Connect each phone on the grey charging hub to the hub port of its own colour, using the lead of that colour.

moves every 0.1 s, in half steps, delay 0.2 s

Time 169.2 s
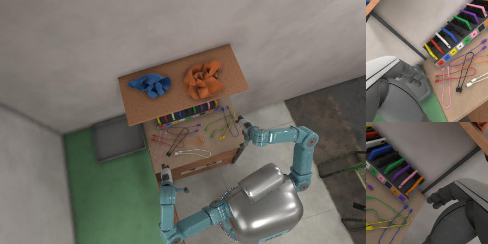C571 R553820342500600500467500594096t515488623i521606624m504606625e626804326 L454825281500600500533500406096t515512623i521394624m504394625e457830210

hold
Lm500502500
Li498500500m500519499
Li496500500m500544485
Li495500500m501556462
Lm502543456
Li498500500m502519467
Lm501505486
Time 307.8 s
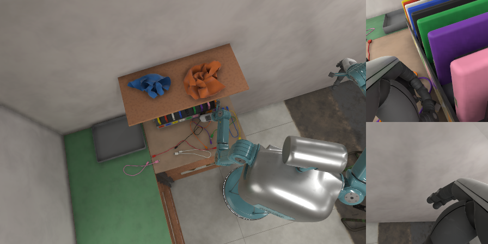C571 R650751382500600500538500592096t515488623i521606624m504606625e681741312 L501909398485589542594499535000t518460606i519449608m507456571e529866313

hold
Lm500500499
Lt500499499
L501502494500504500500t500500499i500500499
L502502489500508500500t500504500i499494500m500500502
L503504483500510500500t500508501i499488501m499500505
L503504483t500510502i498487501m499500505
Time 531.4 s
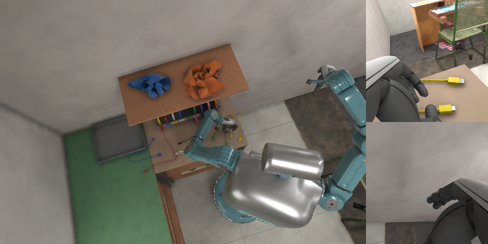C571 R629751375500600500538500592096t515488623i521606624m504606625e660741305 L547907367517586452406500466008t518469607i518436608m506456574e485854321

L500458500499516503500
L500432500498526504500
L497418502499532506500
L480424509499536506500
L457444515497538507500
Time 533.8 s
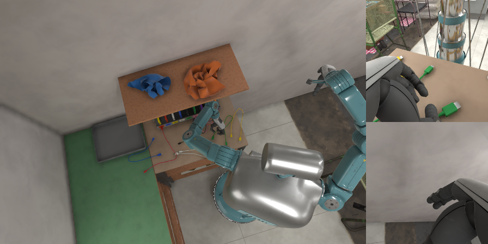C571 R629751375500600500538500592096t515488623i521606624m504606625e660741305 L521905364468586459410487542007t518469607i518436608m506456574e483843338

L481534482494492484500
L488532482
L493526486
L495522489500500500500
L498518489t499498500i500503500
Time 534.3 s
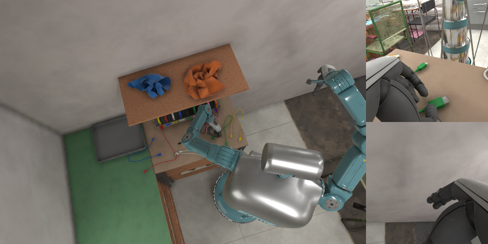C571 R629751375500600500538500592096t515488623i521606624m504606625e660741305 L517913360482587453407500536007t518469607i518436608m506456574e482845334

L498512494t500496500i501505500
hold
L499508498i500505500
Lt499500499i500502499
L499510496t500496498i501505498m500500497
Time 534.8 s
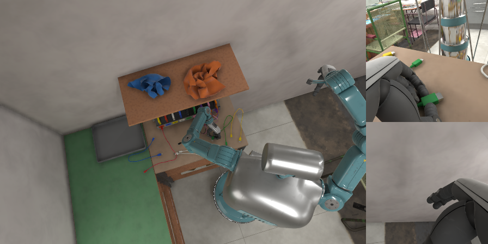C571 R629751375500600500538500592096t515488623i521606624m504606625e660741305 L517916358483587453407500536004t518467606i518439608m506456574e482846333

Lt500492496i501508496
Lm500500497
Lm500500497
Lm500500497
L499508498m500500497
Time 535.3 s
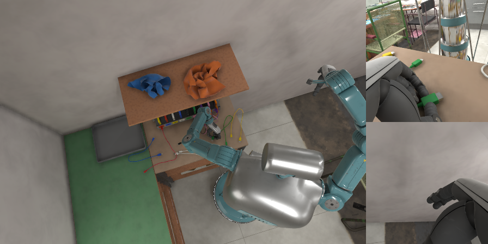C571 R629751375500600500538500592096t515488623i521606624m504606625e660741305 L517916358483587453407501536003t519467606i518441607m506456571e482846333

L499506498
L499504498m500500497
L497500499
L501494502
L504482507500498500500t500492497m500500497
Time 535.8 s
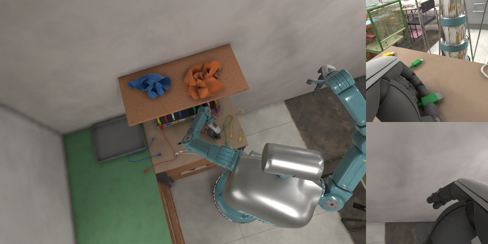C571 R629751375500600500538500592096t515488623i521606624m504606625e660741305 L517916358483587453407501536003t519467606i518440607m506456567e482846333

L513464501500490500500t500494498i501506498
L520446484500476500500t500496499i501504499
L530430466500464500500m500499499
L535418452500456500500t500496498i501504498
L538412446497450499500t500495498i501505497
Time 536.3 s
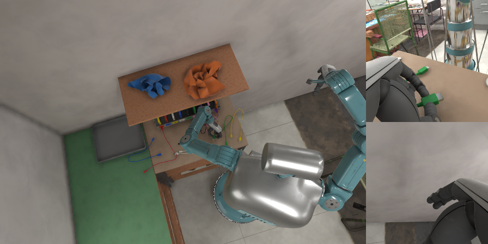C571 R629751375500600500538500592096t515488623i521606624m504606625e660741305 L519909357486587452404500528003t518467606i518440608m507456563e478844330

L539410443497448499500t500494497i501506497
L539412443499450498500t500493497i501507497
L537414444499450498500t500492496i501508496e466466400
L523426451499446498500
L497442466499442498500
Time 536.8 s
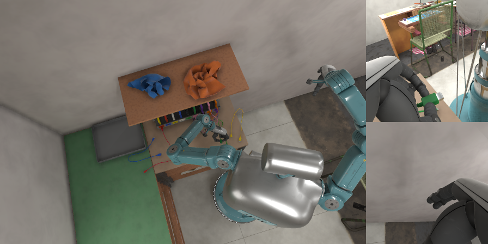C571 R629751375500600500538500592096t515488623i521606624m504606625e660741305 L530887344507587451401500485003t518467606i519441608m506455563e461830311

L469462482499440498500e532514353
L446478495500438500500e567540349
L435488500500436500500e592550361
L432490500498436501500e605550387
L432492500498436501500e600538412
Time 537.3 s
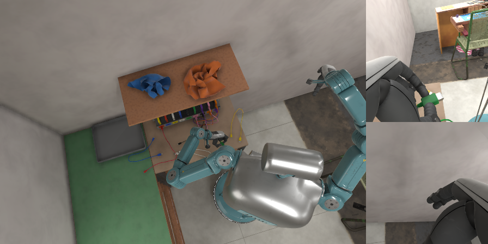C571 R629751375500600500538500592096t515488623i521606624m504606625e660741305 L528873337532587461422501438003t518467606i518441608m506455563e466831276

L433492501498436501500e581514427
L436496505500436500500
L440502511500436500500i502507496
L445508518500436500500t501496498i501505498
L450514522500436500500t501495497i501506497
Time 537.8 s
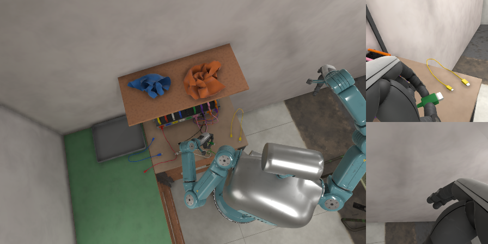C571 R629751375500600500538500592096t515488623i521606624m504606625e660741305 L509870338549586487475500403003t518467606i518441608m506455563e492837251

L452518525500436500500t500496498i500505498e538498477
L453518527498436501500t500494497e514480474
L452518525499436503500i501506497e507478478
L452516525501436502500t501493497i502507496e514494488
L455516526501434502500t501492496i502508495e522512500
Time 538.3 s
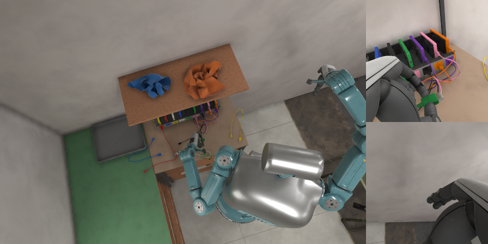C571 R629751375500600500538500592096t515488623i521606624m504606625e660741305 L497874344549586513527499404004t518467606i518441608m506455563e499837246

L456518527500434500500t501491496e528532513
L455518526500436500500i501508496e534546525
L453518527500436500500e532554537
L456524532499436503500e526560550
L463538542498436501500e523568566
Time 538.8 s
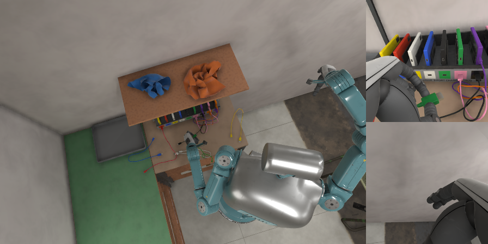C571 R629751375500600500538500592096t515488623i521606624m504606625e660741305 L484878352534586537576499435003t518467606i519441608m506455563e504841247

L472556552500438500500e521570582
L483572564500440500500e517568597
L495576568499442503500e520560605
L507570565501444504500e527552605
L518560560502450506500e523538595
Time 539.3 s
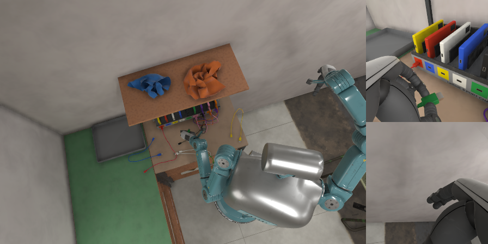C571 R629751375500600500538500592096t515488623i521606624m504606625e660741305 L475891364509586549599498485003t518467606i519441608m506455563e510858265

L525548555503462508500e508526584
L518540553504476507500t501493497i501507497e485512570
L501538552502488503500t500495498i500504498e462502562
L491528544t500496498e457496551
L491516530t500495498e466494532
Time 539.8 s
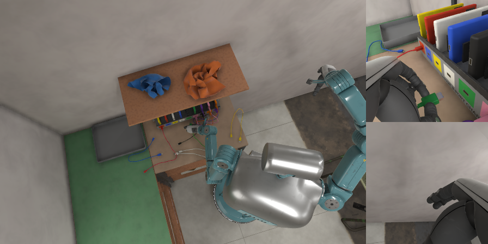C571 R629751375500600500538500592096t515488623i521606624m504606625e660741305 L479905380485585550597503523003t518467606i519441608m506455563e513867289

L496506515t500496498e480496516
hold
L498500501
hold
hold
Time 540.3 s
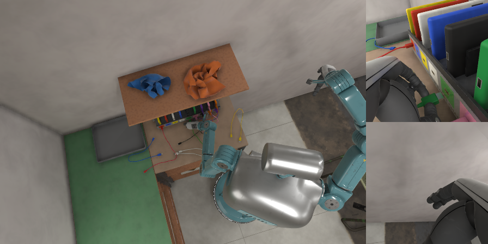C571 R629751375500600500538500592096t515488623i521606624m504606625e660741305 L477910387484585550597503525004t518467606i518441608m506455563e506866297

hold
hold
hold
hold
hold
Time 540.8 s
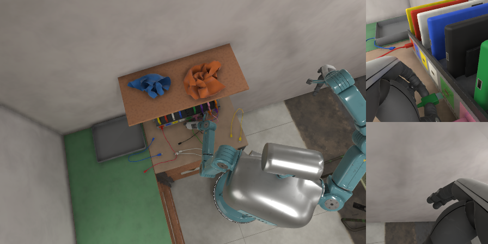C571 R629751375500600500538500592096t515488623i521606624m504606625e660741305 L477909387484585550597503525004t518467606i518441608m506455563e505866297

hold
hold
L498492479497506499500e478492474
L496480455497514499500e460482445
L492460438497530499500e444464413
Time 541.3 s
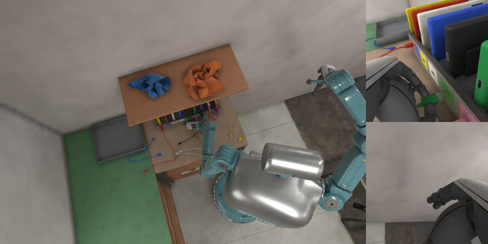C571 R629751375500600500538500592096t515488623i521606624m504606625e660741305 L477909387484585550597503525004t518467606i518441608m506455563e505866296

L490444432497546499500e429440394
L490428435497558499500e411412389
L492420441497564499500t500495498i501505498e403386394
L495416446500568500500t500494497i501506497
L499418448500568500500t500493497e432358413
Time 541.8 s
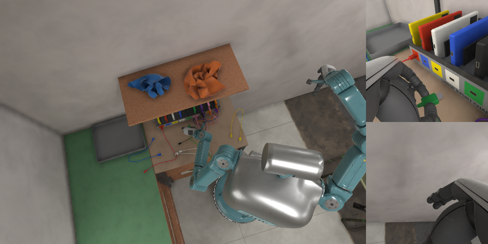C571 R629751375500600500538500592096t515488623i521606624m504606625e660741305 L475898372500586550600503494004t518467606i518441608m506455563e489853274

L503426455500562500500t501492496i502507496e462376429
L508436461499556498500t501491496i502508496e502422438
L511442466499554498500e534468443
L514440467502554499500i501509496e549494450
L515440466502554499500e538498467
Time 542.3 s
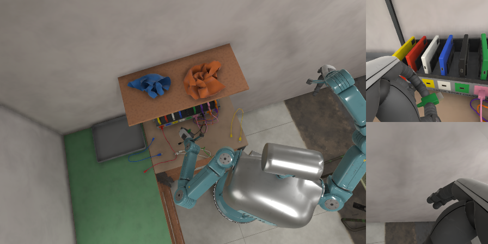C571 R629751375500600500538500592096t515488623i521606624m504606625e660741305 L477876358530587540578502437003t518466606i519441608m506455563e478822251

L520436465500558500500e521496481
L523432463500564500500e504490492
L525430462501568497500e493498504
L527426461501570497500e485514520
L532422462501568494500e481532532
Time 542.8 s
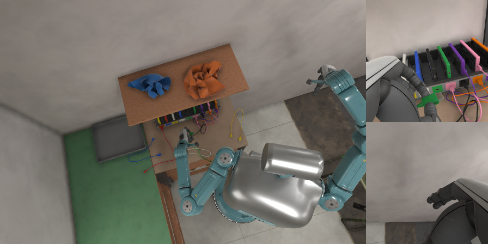C571 R629751375500600500538500592096t515488623i521606624m504606625e660741305 L481861350544587523542503409003t518466606i518441608m506455563e484821245

L539420464499562491500e475542546
L548418468497550485500e473544557
L555414470496542479500e471544565
L559410473492538477500e464532568
L560408474492536477500
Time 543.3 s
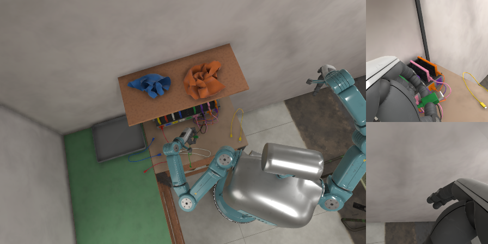C571 R629751375500600500538500592096t515488623i521606624m504606625e660741305 L491840339554584497489504401003t518466606i518441608m506455563e479828254

L553406482490528475500e452484554
L544402487488522475500e452484561
L534396497488512475500e453484570
L524394503488506475500e456482575
L521398510486502476500e461486582
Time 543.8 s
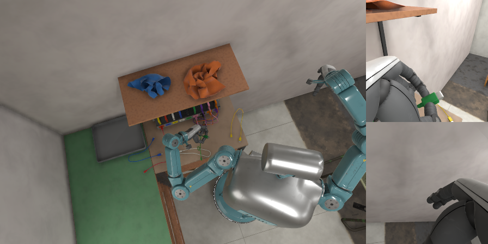C571 R629751375500600500538500592096t515488623i521606624m504606625e660741305 L505815333567571477463504407003t518466606i518441608m506455563e468829268

L524408515487502477500e466480576
L540448531492506484500
L553494546494508492500
L546540544498500501500
L526570528504490509500
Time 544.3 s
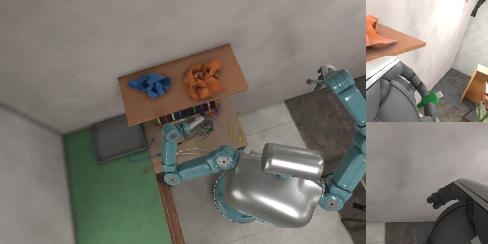C571 R629751375500600500538500592096t515488623i521606624m504606625e660741305 L513791336577555468460504409003t518466606i518441608m506455563e459824287

L506576513505484511500
L496566501505484511500
L494542499503488508500
Lt501492496i501508496
L498502501501500502500t501494497i501505497
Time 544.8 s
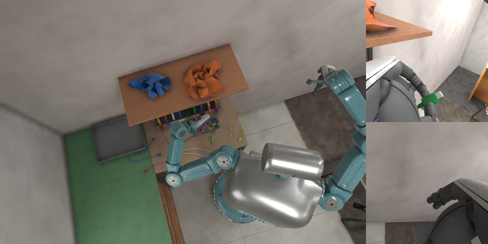C571 R629751375500600500538500592096t515488623i521606624m504606625e660741305 L519806342576560474466503406003t518466606i518441608m506455563e463829282

Lt500496498i500504498
Li501504498
hold
hold
hold
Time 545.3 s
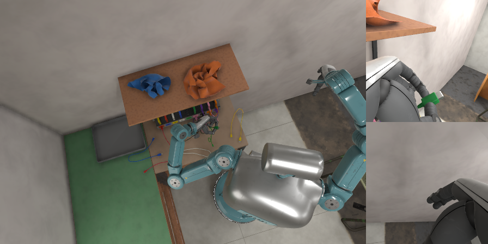C571 R629751375500600500538500592096t515488623i521606624m504606625e660741305 L518808342575561476468503405004t518467606i518441608m506455563e464830281

hold
hold
hold
hold
hold
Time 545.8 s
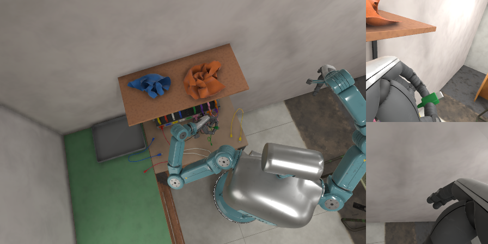C571 R629751375500600500538500592096t515488623i521606624m504606625e660741305 L518808342575561476468503405004t518467606i518441608m506455563e464830281

hold
hold
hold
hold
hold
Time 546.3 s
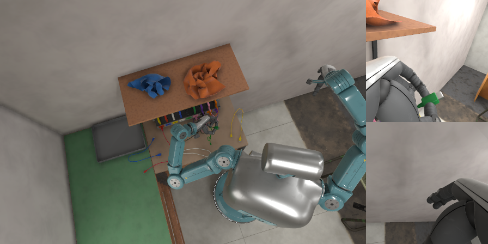C571 R629751375500600500538500592096t515488623i521606624m504606625e660741305 L518808342575561476467503405004t518467606i518441608m506455563e464830281

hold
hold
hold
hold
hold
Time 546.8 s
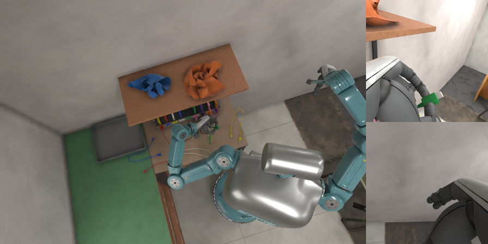C571 R629751375500600500538500592096t515488623i521606624m504606625e660741305 L518808342575561476467503405004t518467606i518441608m506455563e464830281

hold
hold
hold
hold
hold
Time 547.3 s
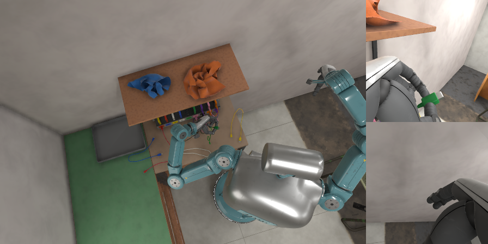C571 R629751375500600500538500592096t515488623i521606624m504606625e660741305 L518808342575561476467503405004t518467606i518441608m506455563e464830281

L501502502
L504514507502496503500e502498489
L507528514502490506500
L501542531502486511500
L490554543504482514500
L476564540504480514500t501495498
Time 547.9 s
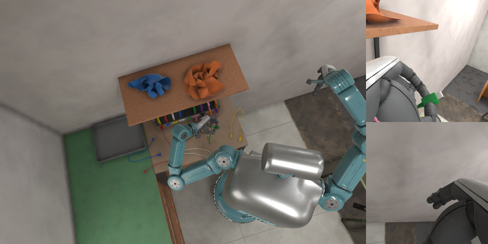C571 R629751375500600500538500592096t515488623i521606624m504606625e660741305 L519811344575563479470503405004t518467606i518441608m506455563e464830279

L467568527504478514500t501494497i501505497
L462568511503478515500t501493497i501506497
L457568500502478513500i501507497
L453566495502474513500t501492496i501508496
L450562490500470514500t501491496
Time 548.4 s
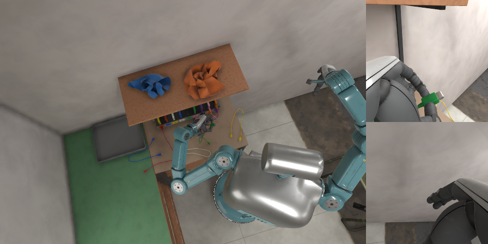C571 R629751375500600500538500592096t515488623i521606624m504606625e660741305 L512827353569572494487503401003t518467606i519441608m506455563e470834272

L445554486499468513500
L443548483499464510500t500493497i501506497
L441544484499462510500t500496498i501504498
L444544485498462511500
L447544485495462511500
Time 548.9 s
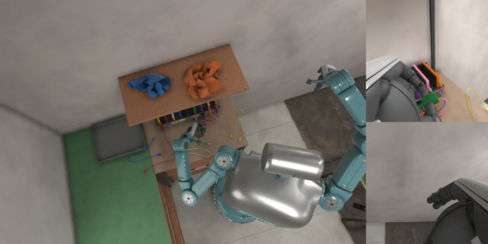C571 R629751375500600500538500592096t515488623i521606624m504606625e660741305 L499843351561579511514503401003t519467606i518441608m506455563e484839258

L449542486495462511500
L451540487497460509500e545502474
L453538488497462509500t500495498e533486471
L471526488496470508500e518474469
L486514490496478505500e509474474
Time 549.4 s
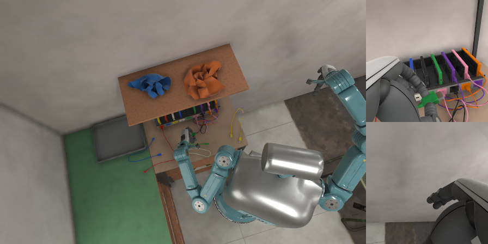C571 R629751375500600500538500592096t515488623i521606624m504606625e660741305 L483856347545584529550503414004t518467606i518441608m506455563e499840248

L497506495e504486485
L499502498500496500500e501494494
hold
hold
L500500500
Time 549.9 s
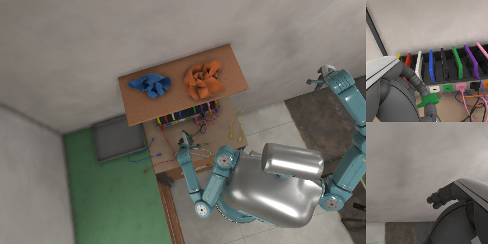C571 R629751375500600500538500592096t515488623i521606624m504606625e660741305 L479859346538586533561503421004t518467606i518441608m506455563e500836244

hold
hold
L494514509500490500500e499502503
L480538521498478501500e496508508
L476560533497462499500e502526521
L484572544499446498500e521554539
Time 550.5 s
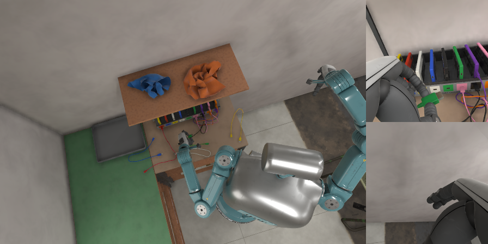C571 R629751375500600500538500592096t515488623i521606624m504606625e660741305 L478861347537586535565503424004t518467606i518441608m506455563e500837245

L496572548499438498500t501494498i501505498e540574553
L505564547499434498500t501493497i501506497e549580566
L502564547499434498500i501507497e545574574
L495570549499438498500t501492496i501508496e532564580
L492576553498444501500t501491496e515552584
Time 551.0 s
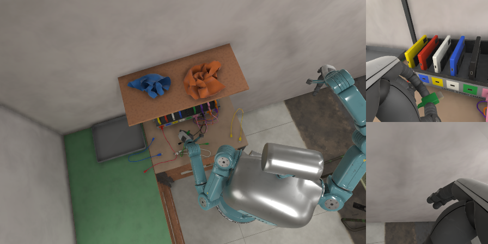C571 R629751375500600500538500592096t515488623i521606624m504606625e660741305 L475877357521586546591500459003t518466606i519441608m506455563e506850255

L495576557498450501500e501540584
L502572554497454502500e495534585
L509564549495458503500e497530589
L520550544487462506500e499526592
L530534538481468508500e500518594
